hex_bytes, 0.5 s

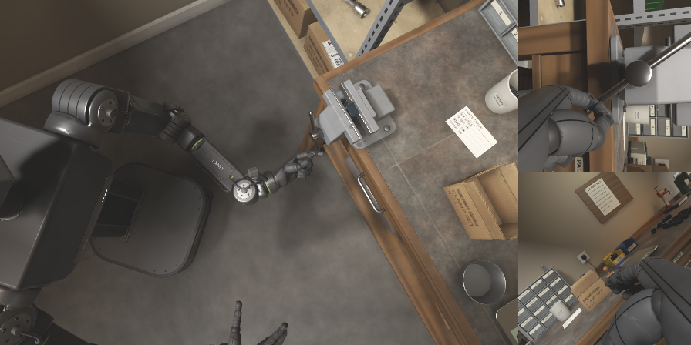R 5 753 -158, 42 8 90, 90 -10 -41, 81, tips 13 -10 103, 18 89 104, 3 90 105, -11 90 102, -24 88 86. L 153 920 181, 88 -46 -13, -36 -46 -81, 0, tips 28 -66 80, 23 -78 106, 4 -33 54, -8 -32 50, -19 -32 46. Camera 936, 0 98 18, 100 0 0

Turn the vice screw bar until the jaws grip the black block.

8027FC80E803800800000800800800800800800800800800800800800800800800A7D6DC701802801801FFF8008008007DC7997DC800800800800800800800800800
